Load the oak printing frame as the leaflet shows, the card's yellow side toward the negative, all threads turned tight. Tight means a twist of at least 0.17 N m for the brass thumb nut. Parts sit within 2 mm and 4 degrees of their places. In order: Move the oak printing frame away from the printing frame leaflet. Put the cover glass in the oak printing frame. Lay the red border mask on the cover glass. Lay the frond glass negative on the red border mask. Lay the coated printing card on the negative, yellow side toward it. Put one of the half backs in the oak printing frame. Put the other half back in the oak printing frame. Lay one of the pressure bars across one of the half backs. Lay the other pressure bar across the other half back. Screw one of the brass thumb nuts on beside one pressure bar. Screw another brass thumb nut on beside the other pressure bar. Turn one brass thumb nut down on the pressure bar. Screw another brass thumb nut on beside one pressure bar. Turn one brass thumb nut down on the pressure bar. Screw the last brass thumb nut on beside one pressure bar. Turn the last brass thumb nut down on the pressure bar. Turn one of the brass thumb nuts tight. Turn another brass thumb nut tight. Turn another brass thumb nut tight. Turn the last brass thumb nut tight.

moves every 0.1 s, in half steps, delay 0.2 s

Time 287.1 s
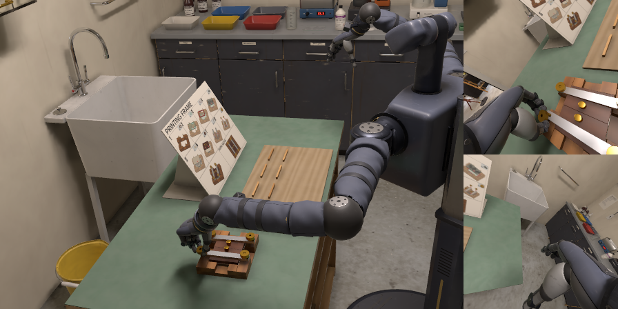C530 R592669707500600500434500576096t515488623i521606624m504606625r487607622l472604602e679659696 L461727517500600500560500420017t515468624i524435626m505438625r490457556l478458551e545670466

L500504500499612498500
L502502501501616498500
L502502501500616500500
L502502499498614499500
L503502497496614499500
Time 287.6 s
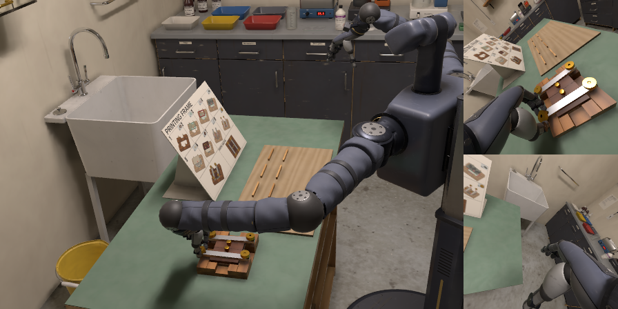C530 R592669707500600500434500576096t515488623i521606624m504606625r487607622l472604602e679659696 L461727517499600500468500405017t515469624i523436626m505438625r490457556l478458551e525671480

L501500496497610497500
L501500498499600498500e465490550
L501502498498588499500
L501502498498562499500
Re501500498 L500500500500528500500e495490509
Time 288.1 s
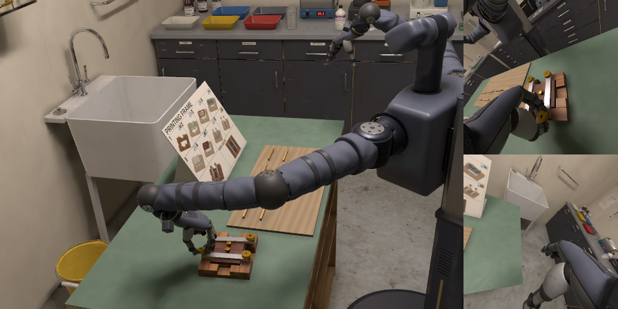C530 R592669707500600500434500576096t515488623i521606624m504606625r487607622l472604602e679659696 L461727517500600500402500478017t514469624i523436626m505439625r490457556l478458551e510668498

Lt500487496i500502499
L501500498500500500500
L501502498t500488496
Lt500494499i500501500m500504499
L500500500500498500500t499500500i500500501m500499500
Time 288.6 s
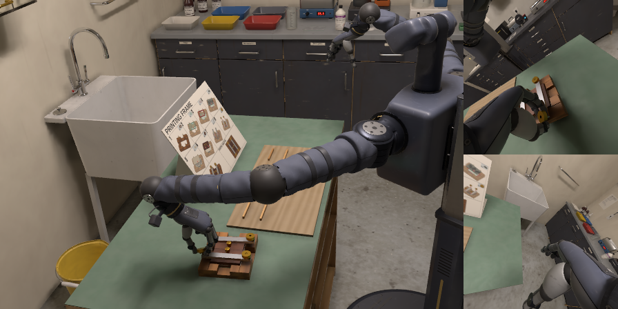C530 R592669707500600500434500576096t515488623i521606624m504606625r487607622l472604602e679659696 L461727517500600500400500506016t515469624i524438625m505439625r490457556l478458551e508666500

L500500500500496500500t500502500i500498500m500498500
L500502500500494500500t500503500i500497500m500497500
L500500500500466500500t500503500i500496500m500497500
L500496500499424502500t500506500i500494500m500494500r500502502l500501502
L501494498500396500500t500504500i500495500m500494500r500501504l500501503
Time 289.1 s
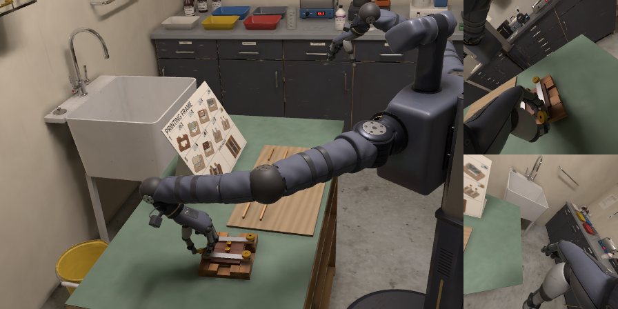C530 R592669707500600500434500576096t515488623i521606624m504606625r487607622l472604602e679659696 L461728517500600500400500504021t515472624i524436625m505436625r490457556l478458551e508666500

L501496498502388501500m501496500r500502507l501502506
L501498498502386501500l500501504e560524426
L502500501502386501500r500500503l500500502e577540420
L502500501502386501500r500500502l500500502
L501500502502388501500r500500502
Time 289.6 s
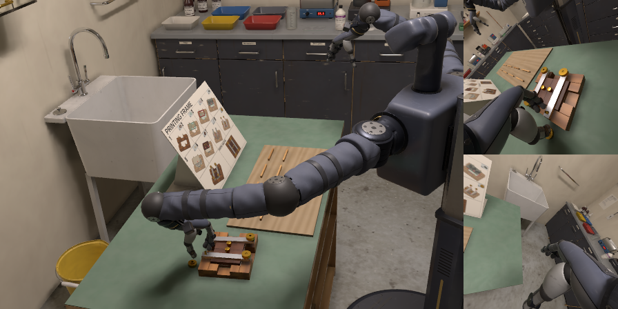C530 R592669707500600500434500576096t515488623i521606624m504606625r487607622l472604602e679659696 L461727517500600499435499424032t515477625i524430625m506430625r490459562l478460556e517669488

L502498499500388500500
L502498501499390502500r500500502l501500501
L501498502501398502500r500501501l501500501e578502458
L501498502501410502500
L499498502501416502500l500501501e543480479
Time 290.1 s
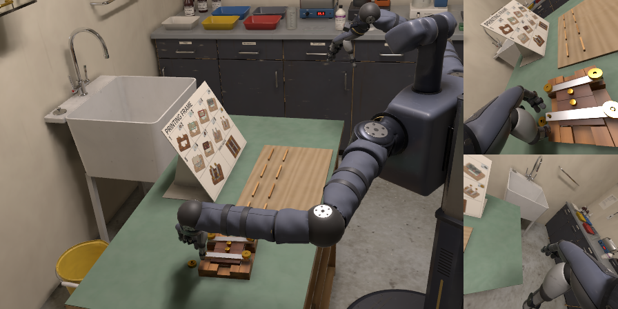C530 R592669707500600500434500576096t515488623i521606624m504606625r487607622l472604602e679659696 L461727517501600499533499406033t515477625i524430625m506429625r490459565l478460558e540677470

L499498502499420502500
L501498502499424502500e517486492
L501500502502426501500e504506499
L500500500502422501500
L498500499500416500500
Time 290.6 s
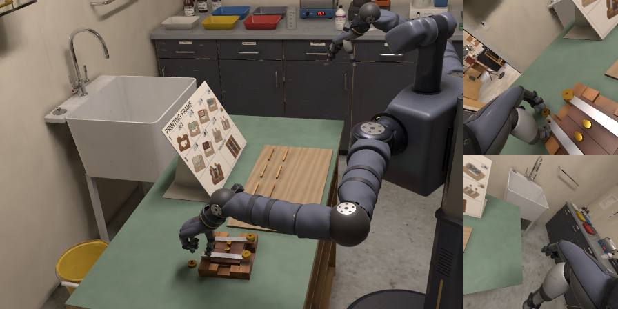C530 R592669707500600500434500576096t515488623i521606624m504606625r487607622l472604602e679659696 L461727517500600499590499457033t515477625i524430625m506429625r490460566l479461560e550672465

L500502500498410499500e458500517
L499500502498400499500
L498500501500390500500
L498504501500388500500
L500504500499398498500
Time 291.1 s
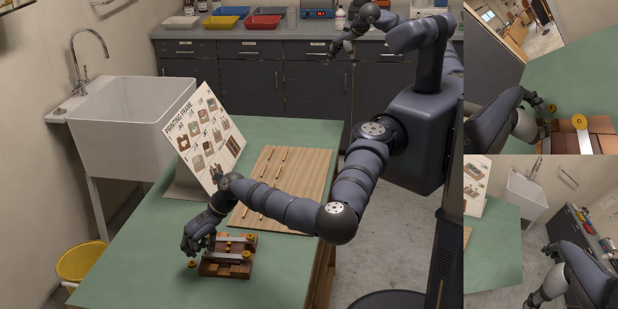C530 R592669707500600500434500576096t515488623i521606624m504606625r487607622l472604602e679659696 L461727517500600500593500536033t515477625i524430625m506429625r490460566l479461560e542673468

L502502501497438497500
L502502501499478498500
hold
hold
L500500500498500499500
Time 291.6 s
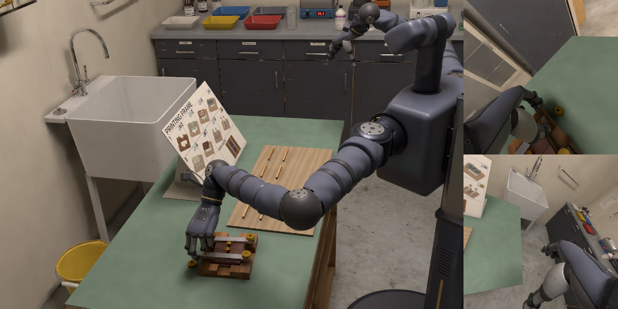C530 R592669707500600500434500576096t515488623i521606624m504606625r487607622l472604602e679659696 L461727517500600500549500587033t515477625i524430625m506429625r490460566l479461560e527670478

hold
hold
hold
Lm500499500
L500496500t500501500i500499500
